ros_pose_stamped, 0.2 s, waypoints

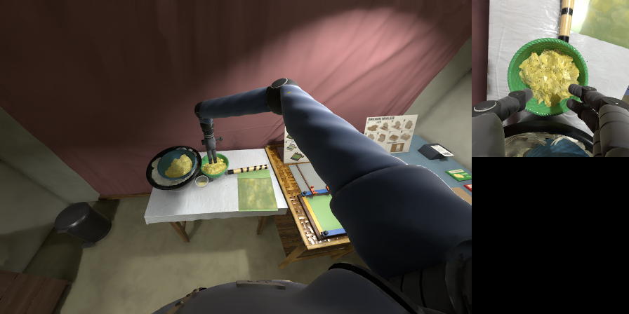R 907 31 163, 0 0 -100, -100 -7 0, 63, tips 0 -44 177, 15 42 178, -15 42 178. Base. Camera 140 -14 937, 69 -11 -72, -15 -99 0
pose: {position: {x: 0.9072, y: 0.0307, z: 0.1630}, orientation: {x: 0.732, y: -0.681, z: -0.002, w: 0.001}}
gripper: {position: 0.0635}
thumb: {thumb_x: 0.0000, thumb_y: -0.0438, thumb_z: 0.1766}
index: {index_x: 0.0152, index_y: 0.0423, index_z: 0.1782}
middle: {middle_x: -0.0152, middle_y: 0.0421, middle_z: 0.1778}
base: {forward: 0.0000, left: 0.0000, turn_left: 0.000}

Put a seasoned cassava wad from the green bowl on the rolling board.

pose: {position: {x: 0.9112, y: 0.0335, z: 0.1626}, orientation: {x: 0.732, y: -0.681, z: 0.001, w: -0.002}}
gripper: {position: 0.0639}
thumb: {thumb_x: 0.0000, thumb_y: -0.0441, thumb_z: 0.1766}
index: {index_x: 0.0152, index_y: 0.0426, index_z: 0.1782}
middle: {middle_x: -0.0152, middle_y: 0.0424, middle_z: 0.1779}
